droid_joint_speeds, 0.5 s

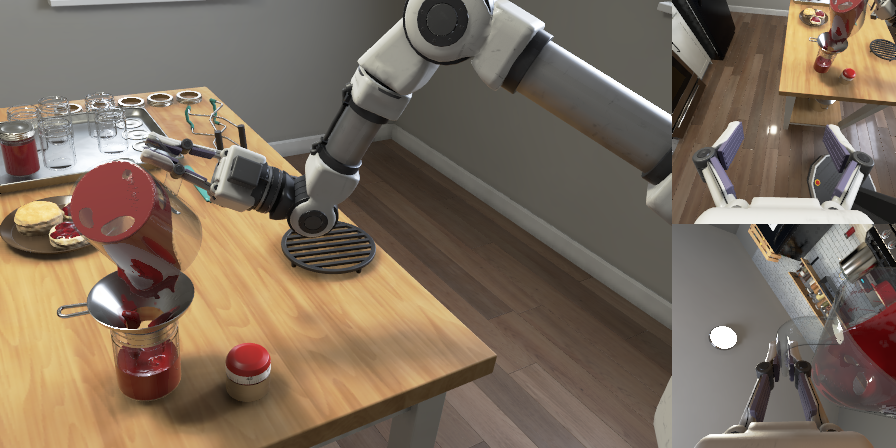R joints 118 13 95 -34 90 141, 749 -252 1245, 85 37 38, -1 73 -68, 9. L joints 165 35 124 44 -12 78, 545 268 1256, 58 -51 -64, -66 -75 0, 96. Torso joints 785. Camera 365 409 1596, 18 -84 -51, -96 -26 8

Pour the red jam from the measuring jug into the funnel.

[-0.03, 0.00, -0.01, 0.05, 0.04, 0.08, 1.00, 0.00, 0.00, 0.00, 0.00, 0.00, 0.00, 0.00, 0.000]
